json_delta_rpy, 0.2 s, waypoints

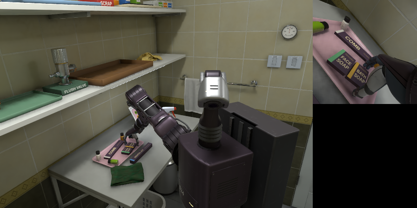R 140 -661 869, 0 0 -100, 79 -61 0, 65, tips 13 1 105, 20 78 105, 6 78 106, -8 33 56, -18 33 50. Base. Camera 368 444 1564, -32 -87 -37, -93 36 -4

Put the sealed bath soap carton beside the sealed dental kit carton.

{"arm": {"position": {"x": 0.5, "y": -0.1, "z": 0.8}, "grip": 0.53, "thumb": {"thumb_x": 0.0, "thumb_y": 11.0, "thumb_z": 0.0}, "index": {"index_x": 0.0, "index_y": -12.0, "index_z": 0.0}, "middle": {"middle_x": 0.0, "middle_y": -12.0, "middle_z": 0.0}, "ring": {"ring_x": 0.0, "ring_y": 0.0, "ring_z": 0.1}, "little": {"little_x": -0.3, "little_y": -0.1, "little_z": -1.7}}, "base": {"forward": 0.0, "left": 0.1, "turn_left": 0.0}}
